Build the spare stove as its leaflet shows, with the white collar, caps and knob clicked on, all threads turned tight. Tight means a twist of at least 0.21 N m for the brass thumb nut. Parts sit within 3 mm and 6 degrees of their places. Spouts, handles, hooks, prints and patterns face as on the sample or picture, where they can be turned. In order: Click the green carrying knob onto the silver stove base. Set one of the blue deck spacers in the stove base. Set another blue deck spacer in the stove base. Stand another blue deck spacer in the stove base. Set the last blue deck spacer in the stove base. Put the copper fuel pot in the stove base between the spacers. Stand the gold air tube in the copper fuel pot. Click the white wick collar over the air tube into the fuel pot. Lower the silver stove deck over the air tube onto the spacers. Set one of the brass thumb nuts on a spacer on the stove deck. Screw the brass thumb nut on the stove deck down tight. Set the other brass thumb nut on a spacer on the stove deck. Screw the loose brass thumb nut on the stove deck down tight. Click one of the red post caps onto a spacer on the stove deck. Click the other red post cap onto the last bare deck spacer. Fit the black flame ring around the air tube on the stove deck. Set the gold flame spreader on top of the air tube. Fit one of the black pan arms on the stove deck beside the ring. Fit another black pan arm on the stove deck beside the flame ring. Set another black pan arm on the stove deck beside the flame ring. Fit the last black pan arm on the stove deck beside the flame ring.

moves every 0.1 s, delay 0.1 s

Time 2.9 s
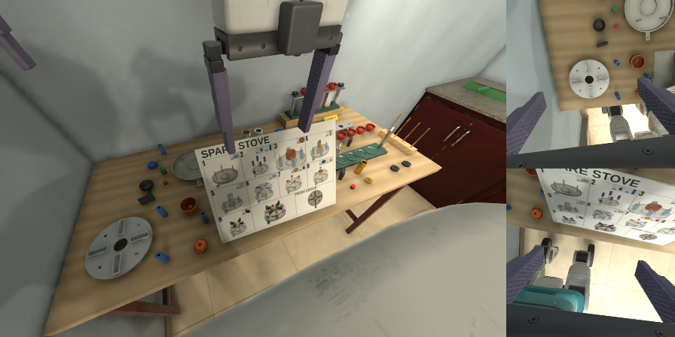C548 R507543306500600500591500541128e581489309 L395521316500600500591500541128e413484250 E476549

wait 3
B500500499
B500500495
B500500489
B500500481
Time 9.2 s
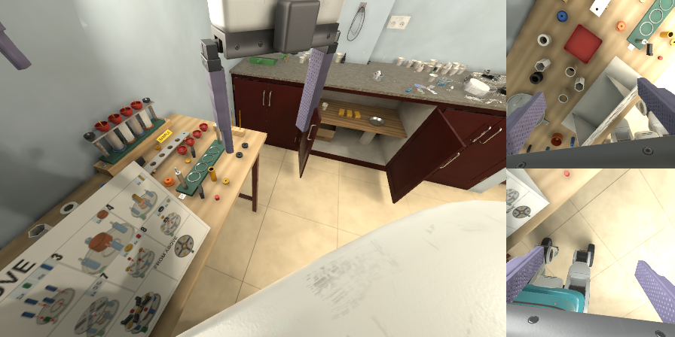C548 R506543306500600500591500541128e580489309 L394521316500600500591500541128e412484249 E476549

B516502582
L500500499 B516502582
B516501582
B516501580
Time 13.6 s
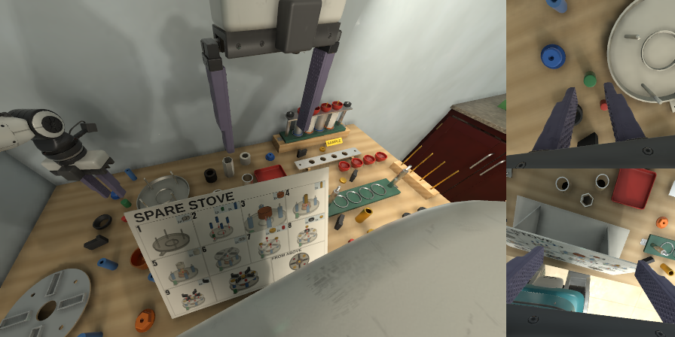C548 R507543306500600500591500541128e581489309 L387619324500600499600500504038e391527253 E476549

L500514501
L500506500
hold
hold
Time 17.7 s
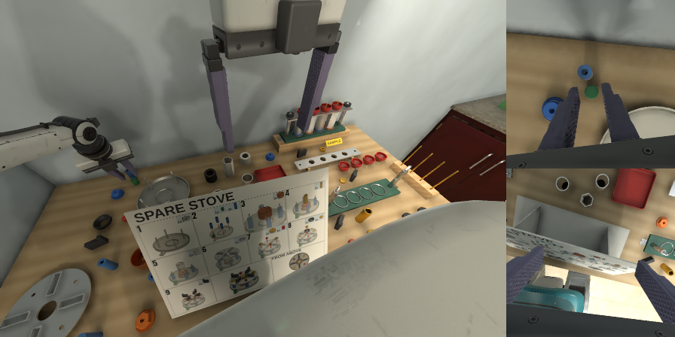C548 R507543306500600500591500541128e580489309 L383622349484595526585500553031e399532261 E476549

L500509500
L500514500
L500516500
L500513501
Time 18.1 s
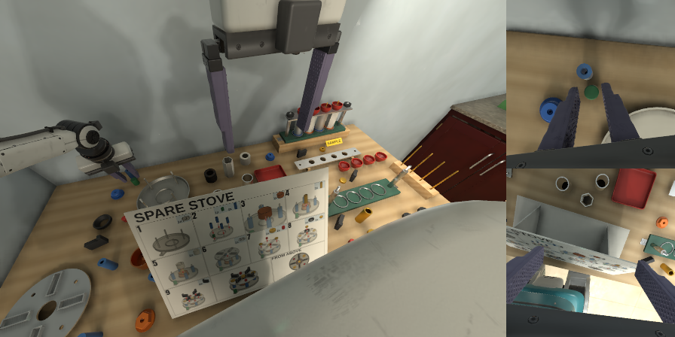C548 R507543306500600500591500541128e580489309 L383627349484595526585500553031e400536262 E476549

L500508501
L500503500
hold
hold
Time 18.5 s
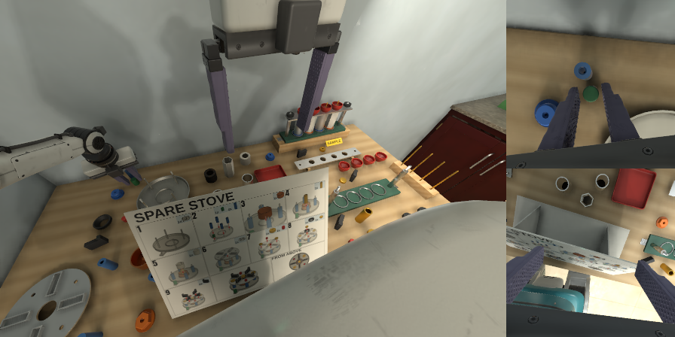C548 R507543306500600500591500541128e580489309 L383630349484595526585500553031e401537262 E476549

L500500500
L500501500500500500469
hold
L501500500
hold
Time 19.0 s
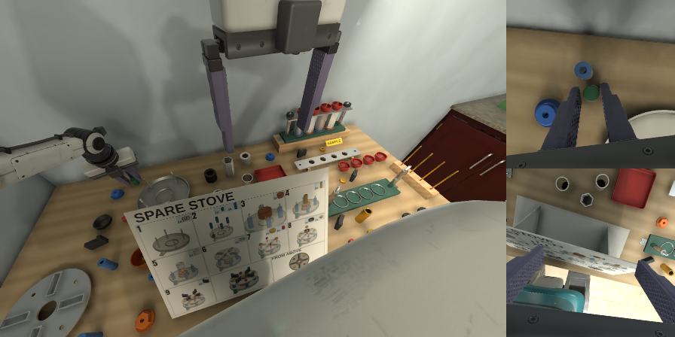C548 R507543306500600500591500541128e580489309 L383630349484595526585500553020e401538262 E476549

L500498500
L500493500
L500485500
L500471500
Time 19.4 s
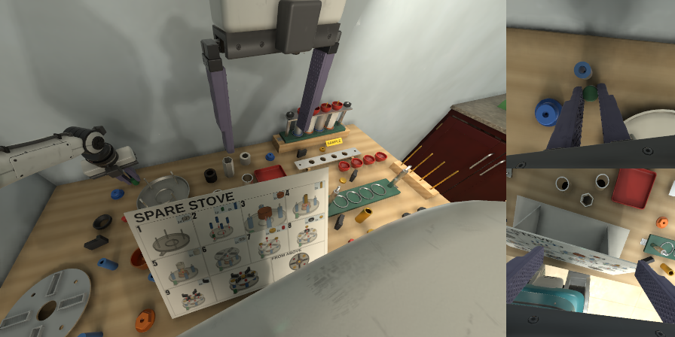C548 R507543306500600500591500541128e581489309 L383628349484595526585500553020e400535262 E476549

L500458500e494472494
L504449499e496466495
L512448499499502500500
L526457497500505500500
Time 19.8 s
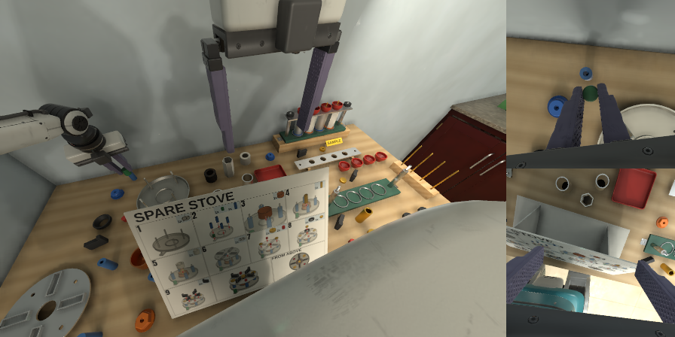C548 R507543306500600500591500541128e581489309 L385609349484595527585500553020e398522259 E476549

L539469496500508500500
L550482495500510500500e504479497
L554493492499511500500e506483499
L553499483499512499500e502485496
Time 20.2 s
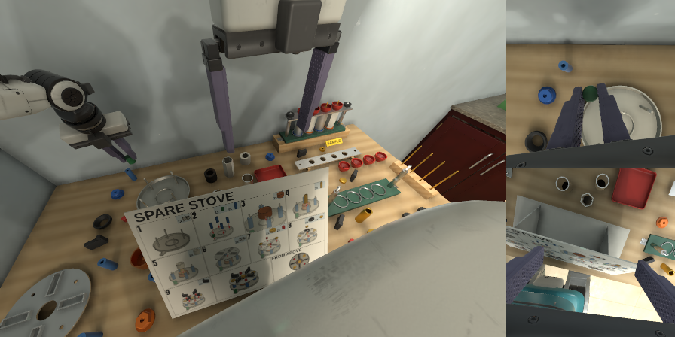C548 R507543306500600500591500541128e580489309 L403597347486595529591500542020e398512257 E476549

L548500474500513499500
L537501462500513499500
L526501453499513499500e482485474
L515502447499512499500e478488469
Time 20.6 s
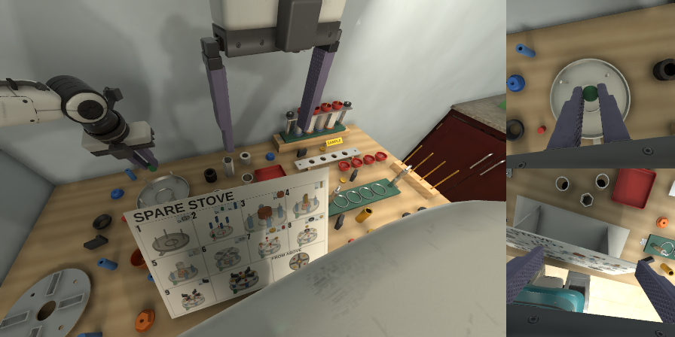C548 R507543306500600500591500541128e580489309 L422596334492595531597500523020e394505249 E476549

L507506446499511500500e472502466
L504516453499509500500e475513473
L503527462499507499500e480520481
L502535476499505499500e485526491
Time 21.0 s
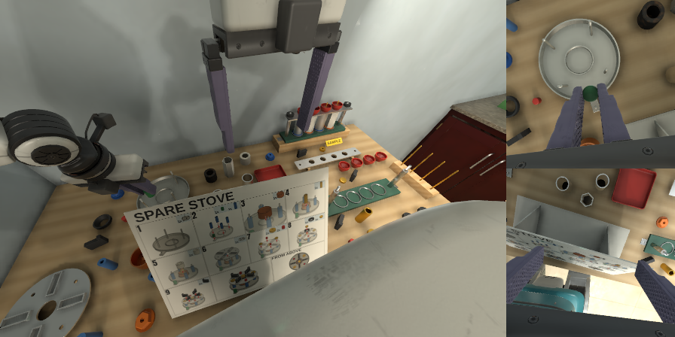C548 R507543306500600500591500541128e581489309 L426601312497595531600500508020e383508237 E476549

L501538487
L500537494
L500534498e497529506
L500525500
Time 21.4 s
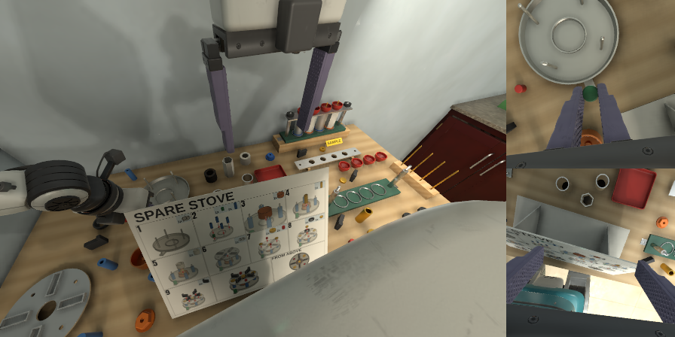C548 R507543306500600500591500541128e580489309 L426618306499595530600500504020e381520238 E476549

L499515500
L500506500
L500502500
hold
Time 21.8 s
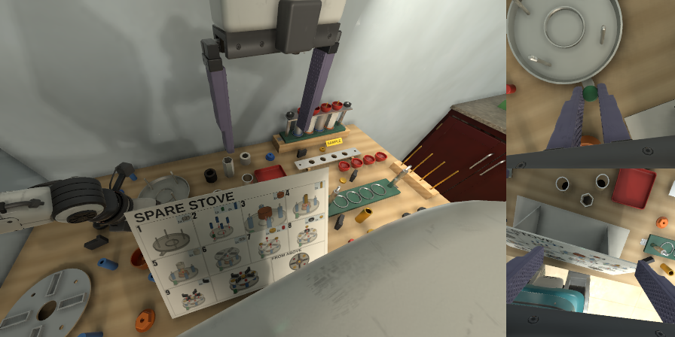C548 R507543306500600500591500541128e580489309 L426624307499595531600500505020e381524239 E476549

hold
L500503500500501501500
L500506499
L500508499
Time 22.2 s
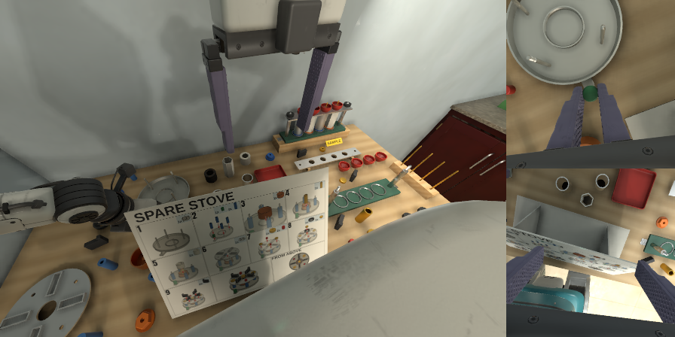C548 R507543306500600500591500541128e580489309 L426625306498595531600501504020e381524239 E476549

L500509500
L500511500
L500512500
L499513500
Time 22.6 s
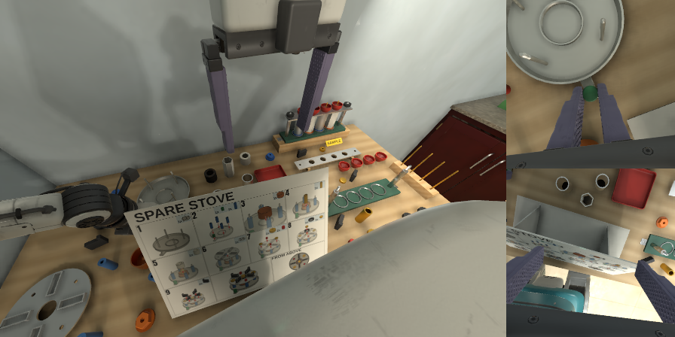C548 R506543307500600500591500541128e580489309 L426628307498595531600500504020e381527240 E476549

L499516500
hold
L499517500
hold
hold
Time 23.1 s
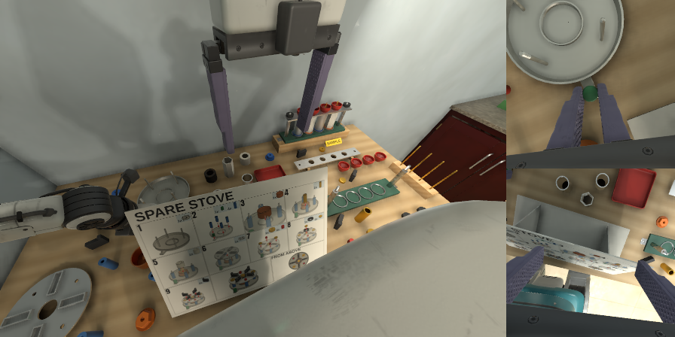C548 R506543307500600500591500541128e580489310 L426628307498595532600501504020e380527241 E476549

L499509500
L499503500
L500500500
L500498501
L500498501500500500500
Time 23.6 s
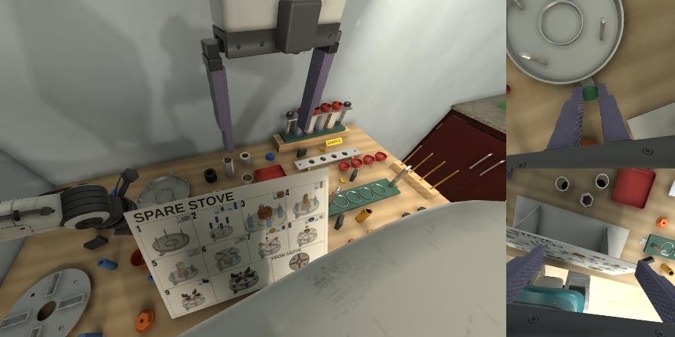C549 R507543306500600500591500541128e581489309 L426628306498595531600501504020e381527240 E476549

hold
hold
L500498501500500500511
hold
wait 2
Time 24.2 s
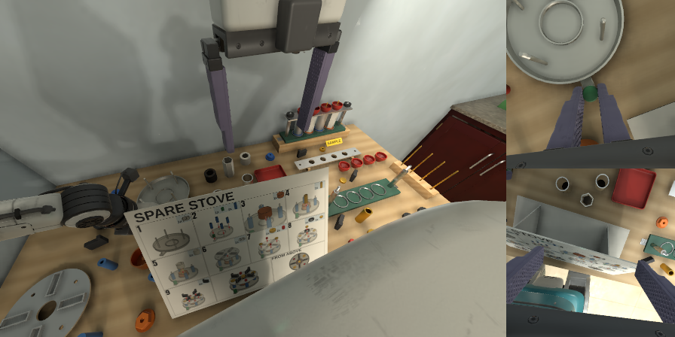C548 R507543306500600500591500541128e581489309 L426628306499595531600500504020e381527240 E476549

hold
hold
L500498499
L500492499
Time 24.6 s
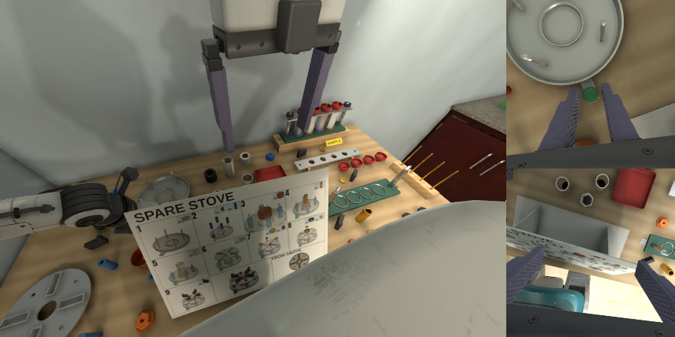C548 R507543306500600500591500541128e581489309 L426627307499595531600500504031e381526240 E476549

L499482503e499488496
L497472508e501482497
L495465515e503480499
L493460522
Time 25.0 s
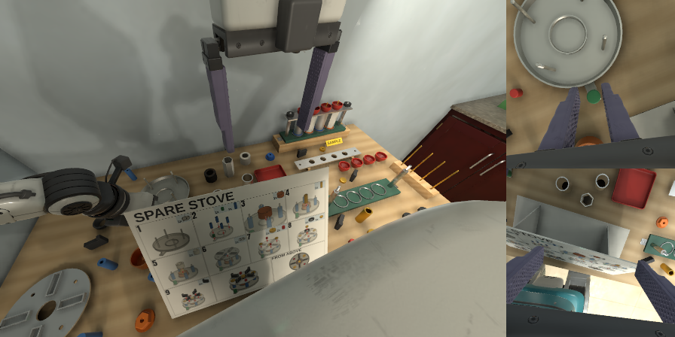C548 R507543306500600500591500541128e580489309 L425615310499595531600500504031e381519238 E476549

L491460527501498500505
L487462531502495500500
L481468535503492500500
L476475538504489501500e509492510
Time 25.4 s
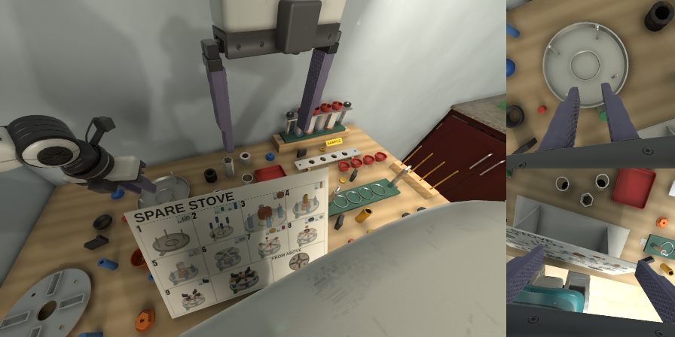C548 R507543306500600500591500541128e580489309 L419599324496594533599500511036e383514240 E476549

L470483538505489501500e509495511
L465491537505490501500
L461500534503493501500
L460505532502495501500
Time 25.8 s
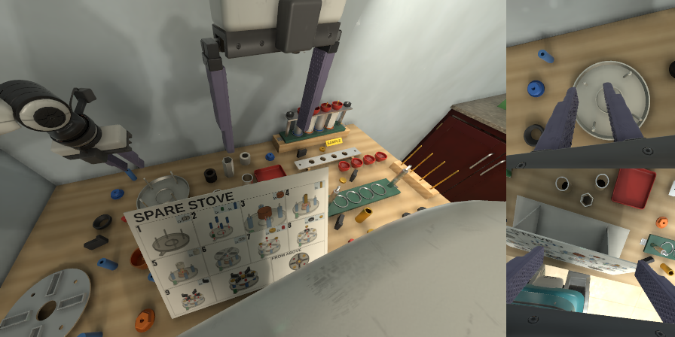C548 R507543306500600500591500541128e580489309 L404594340490592537597500525036e387515246 E476549

L460511529502497501500
L461516526502498500500
L463522522501498500500e509521514
L468528519501499501500e511523515
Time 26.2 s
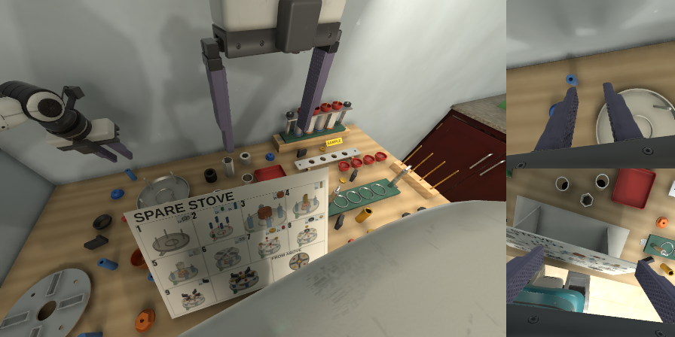C548 R507543306500600500591500541128e581489309 L387601351489592538596499529036e390524252 E476549

L475531514501499501500e510525513
L483530508e508521508
L490525503501500501500
L495517502
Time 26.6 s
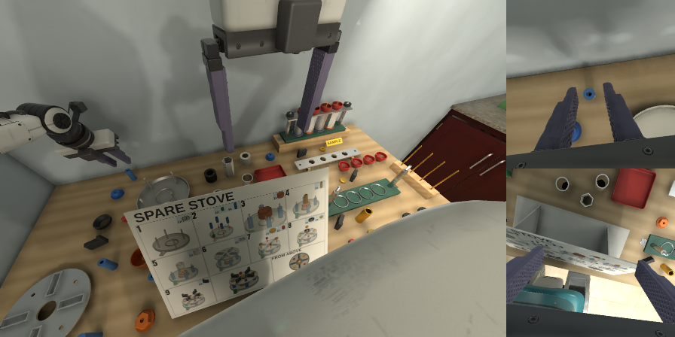C548 R507543306500600500591500541128e581489309 L379613355488592539595500530036e394533257 E476549

L498509501
hold
hold
hold
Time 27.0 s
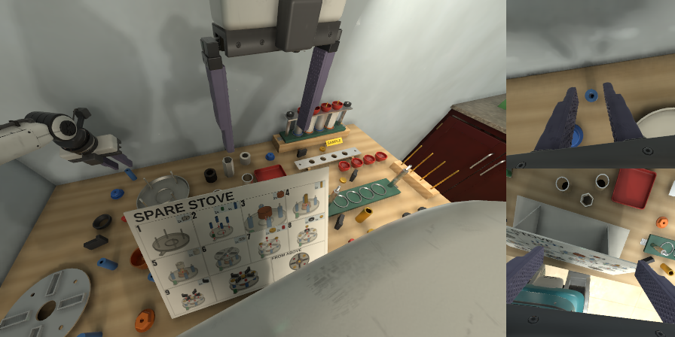C548 R507543306500600500591500541128e580489309 L378615356488591539595500530036e394535257 E476549

hold
L499505500
L499512500
L500517500
L500518501
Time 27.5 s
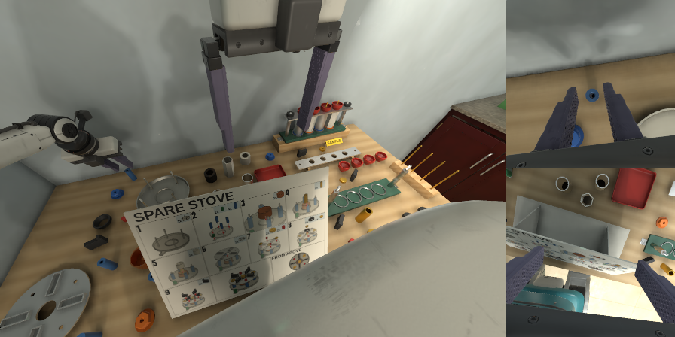C548 R507543306500600500591500541128e580489309 L378619356488591539595500530036e395537258 E476549

L500516500
L500511500
L500505500
L500501500
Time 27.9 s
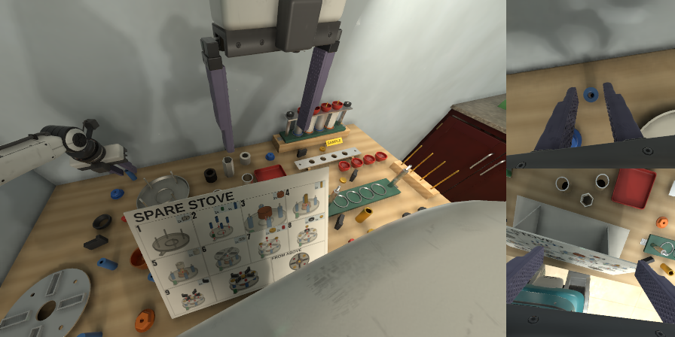C548 R507543306500600500591500541128e580489309 L378625356488591539595500530036e396541258 E476549

hold
hold
L500500500500499500464
hold
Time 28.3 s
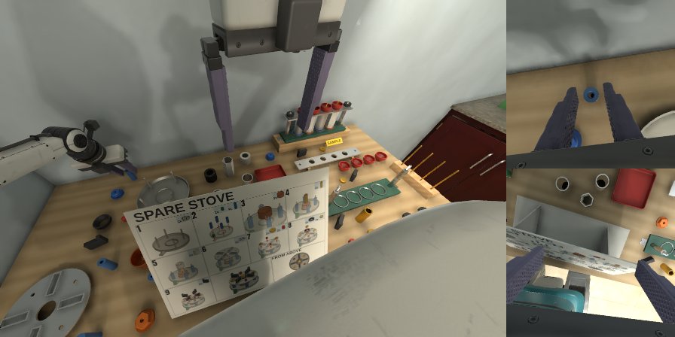C548 R507543306500600500591500541128e580489309 L378625356488591539595500530036e396541258 E476549

hold
hold
L500499500
L500495500
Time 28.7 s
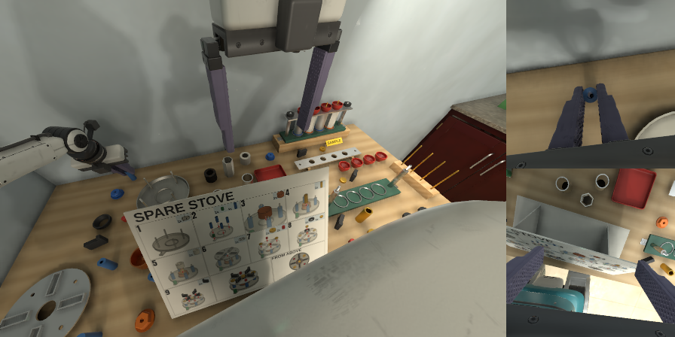C548 R507543306500600500591500541128e580489309 L378625356488591539595500531018e396540258 E476549

L500488500
L500475500
L500465500e494478496
L501456499e494473495
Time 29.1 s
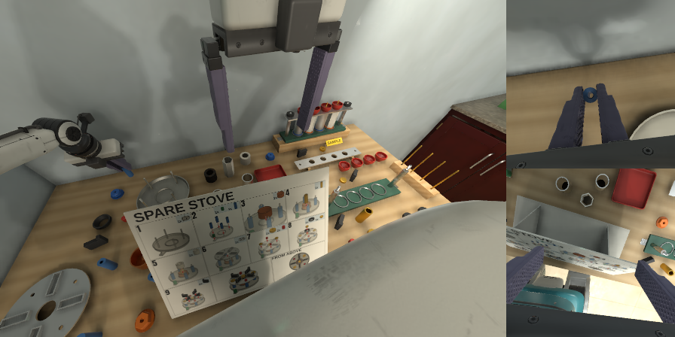C548 R507543306500600500591500541128e581489309 L378614356487591539595500531018e394534257 E476549

L504453497e494471493
L512454493
L522461488
L532474482
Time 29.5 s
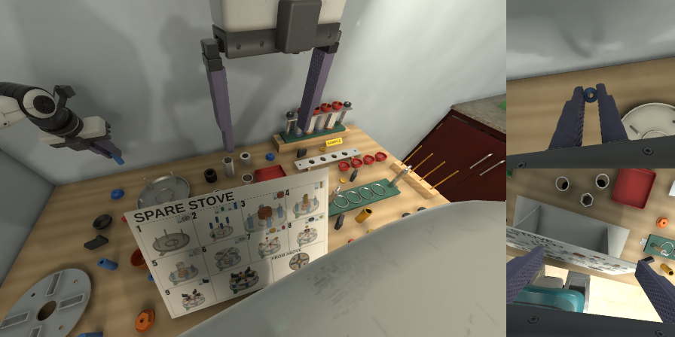C548 R507543306500600500591500541128e580489309 L384595353487591539595500531018e391522252 E476549

L538490478
L538505479
L534516482499501499500e498494495
L523523487
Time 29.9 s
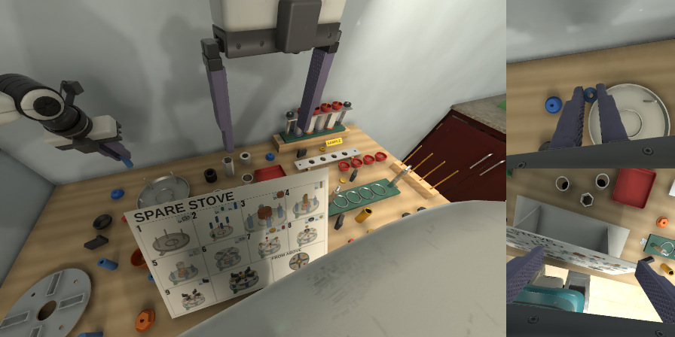C548 R507543306500600500591500541128e580489309 L400596344487591539595500530018e388516247 E476549

L513525493
L506520497
L502513499
hold
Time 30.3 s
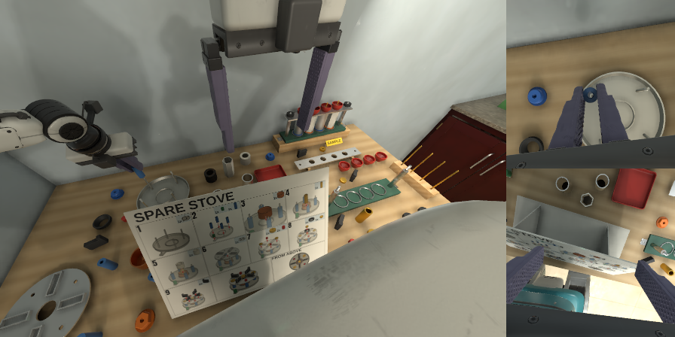C548 R507543306500600500591500541128e581489309 L403604342488591539595500530018e388519248 E476549

L500501500
hold
hold
L499503500501500501500
L499507501
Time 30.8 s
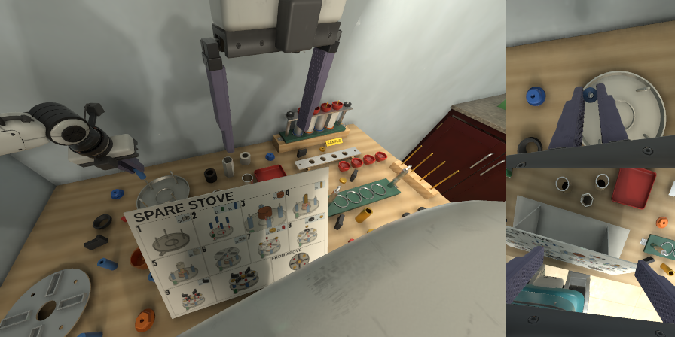C548 R507543306500600500591500541128e580489309 L403605342488591539595500530018e388520248 E476549

L500510500
L500512500
L499520501
L499526501e503510506
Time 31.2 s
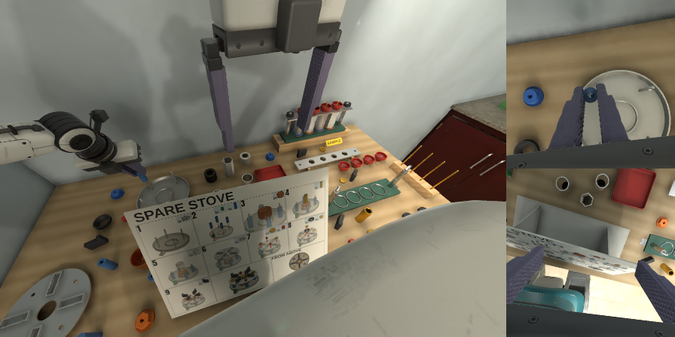C548 R507543306500600500591500541128e580489309 L403611342487591539595500530018e388523249 E476549

L499528500
L499526500
L499519500
L499511500
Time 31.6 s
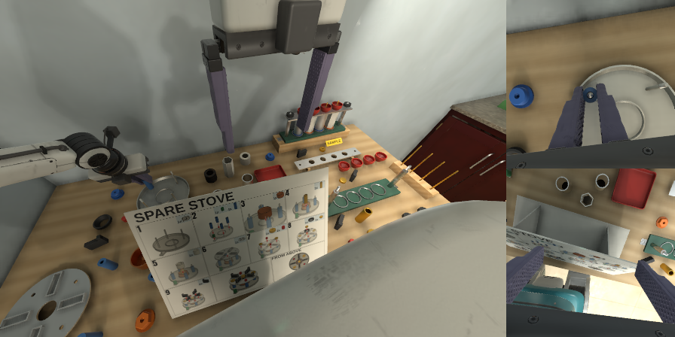C548 R507543306500600500591500541128e580489309 L403622342488591539595500530018e389528251 E476549

L499505501
hold
hold
hold
L499501501500500500512
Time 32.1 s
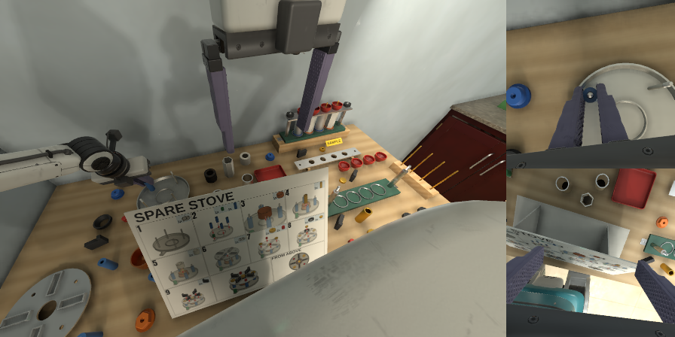C548 R507543306500600500591500541128e580489309 L403623342488591539595500530018e389529252 E476549

hold
hold
hold
L500501500
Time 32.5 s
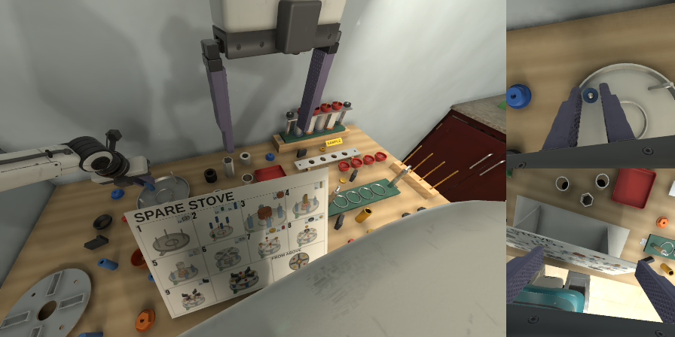C548 R507543306500600500591500541128e581489309 L403623342488591539595500530030e389529251 E476549

hold
L501496500
L500491500
L500481499
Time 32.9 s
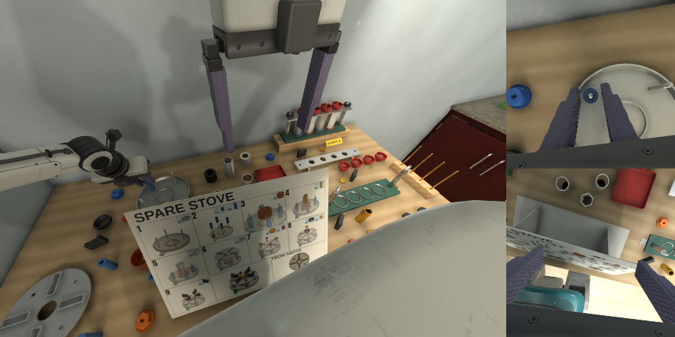C548 R507543306500600500591500541128e580489309 L403621342488591539595500530030e389528251 E476549

L500469498
L500461492498500500500e496475490
L500460479496500499500
L499467466494500498506
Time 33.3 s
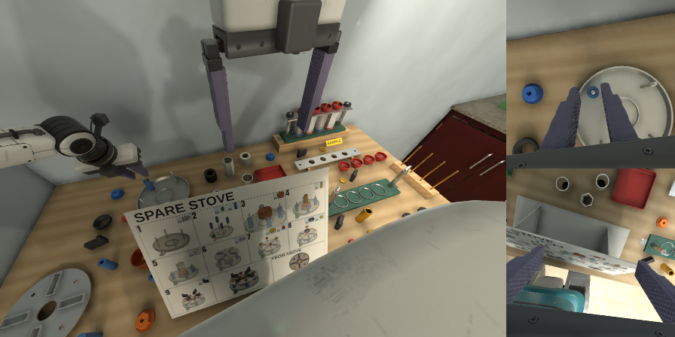C549 R507543306500600500591500541128e580489309 L403606337488592537595500530030e386519246 E476549

L499481454492500497500
L498492447490500497500
L498498445489500497500e486494471
L499501445489500497500e488494471
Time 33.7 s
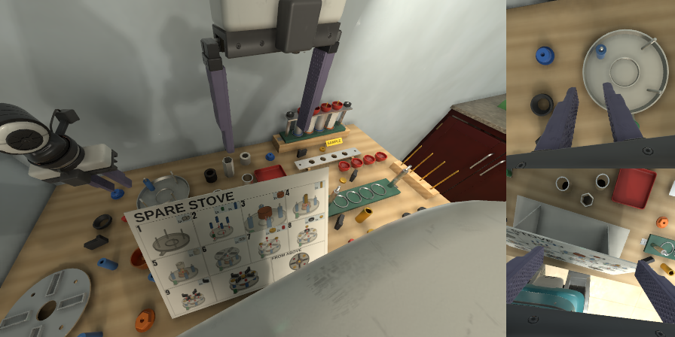C548 R507543306500600500591500541128e581489309 L402600316492597525595500530036e379514232 E476549

L499503444489500497500e488498470
L498503444489500497500e489501470
L498504445490500497500e490503469
L499511449490499497500e491507472
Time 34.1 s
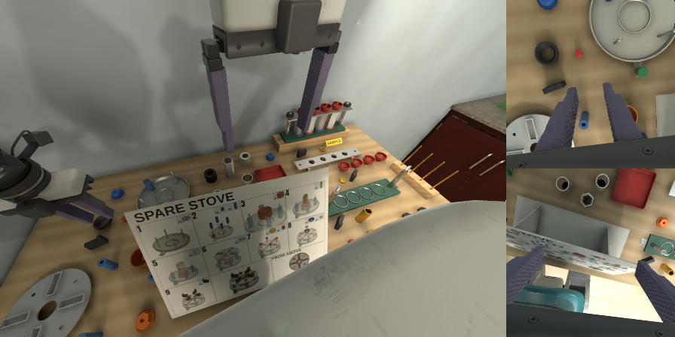C548 R507543306500600500591500541128e581489309 L402601292496599511596500530036e374514218 E476549

L499521455491500497500
L499528466493500498500e493519484
L499530480496500499500e496520495
L500525491497500499500e498512501
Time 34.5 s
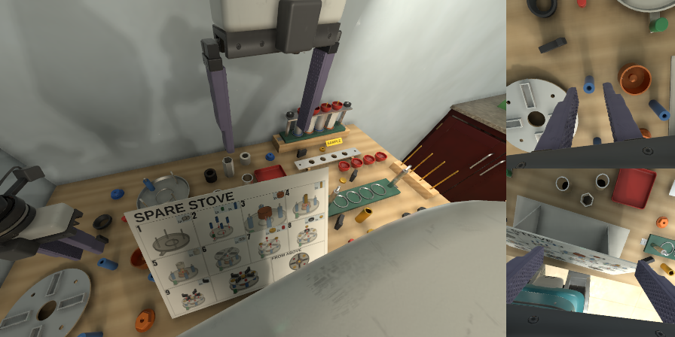C548 R507543306500600500591500541128e581489309 L401612277499600501595500530036e371521211 E476549

L500517497e499506502
L500509499e500504503
L500504500e500500501
hold
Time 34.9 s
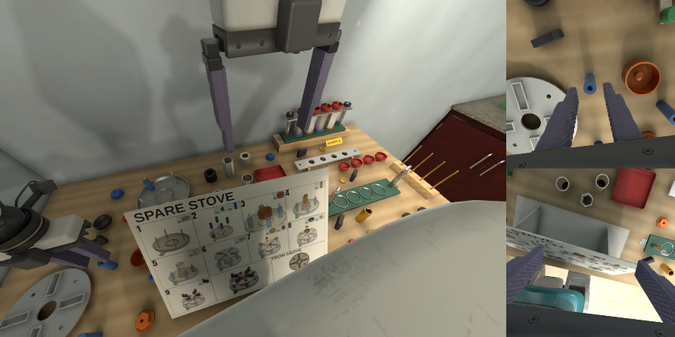C548 R507543306500600500591500541128e581489309 L401617276500600500595500530036e371523212 E476549

hold
hold
L499505500
L499511500
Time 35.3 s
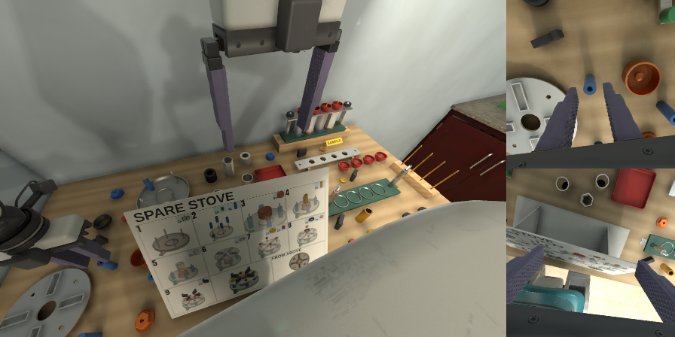C548 R507543306500600500591500541128e580489309 L401617276500600500595500530036e371523213 E476549

L499516500
L500518500
L500515500
L500511500501500500500
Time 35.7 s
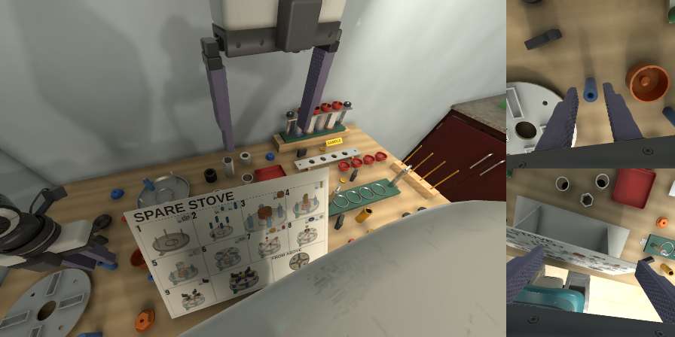C548 R507543306500600500591500541128e580489309 L401624276500600500595500530036e371526214 E476549

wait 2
L500500500
hold
L500500500500500500465
hold
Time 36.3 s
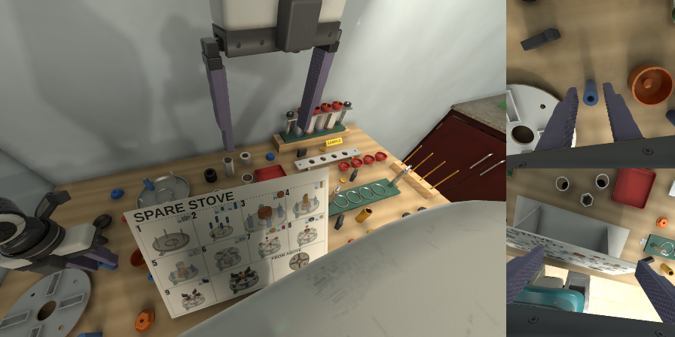C548 R507543306500600500591500541128e580489309 L401626276500600500595500530036e371526214 E476549

hold
hold
hold
hold
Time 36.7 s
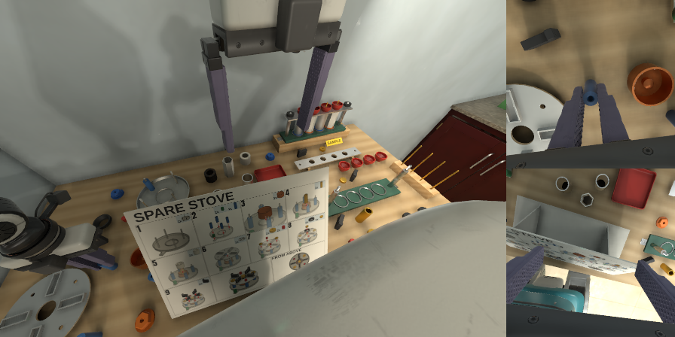C548 R507543306500600500591500541128e580489309 L401626276500600500595500530018e371526214 E476549

L500499500
L500494500
L500487500
L500476500
L500464500
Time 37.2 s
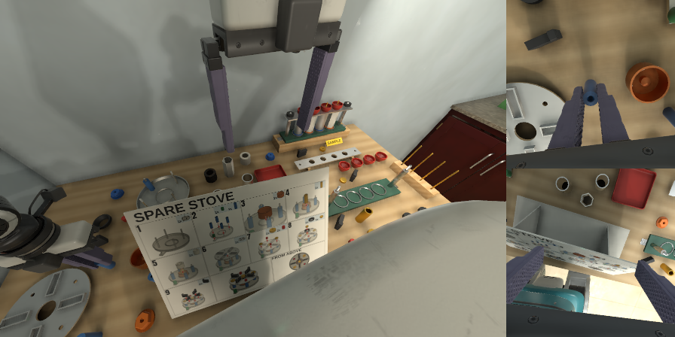C548 R507543306500600500591500541128e580489309 L401620276500600501595500530018e371525212 E476549

L501455502
L502453505
L503456516
L506463528
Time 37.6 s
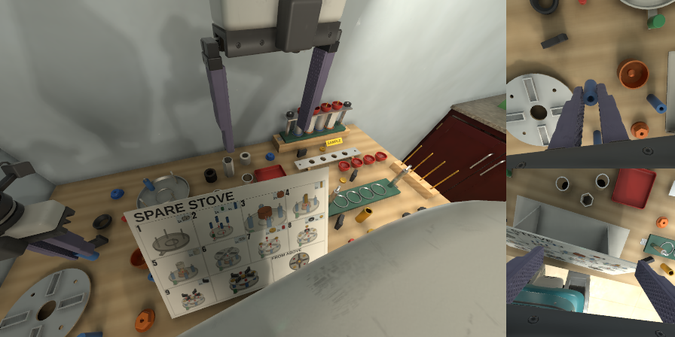C548 R507543307500600500591500541128e580489309 L402600279500600501595500530018e372519211 E476549

L509476539
L510488546e515487544
L511496550
L510501550
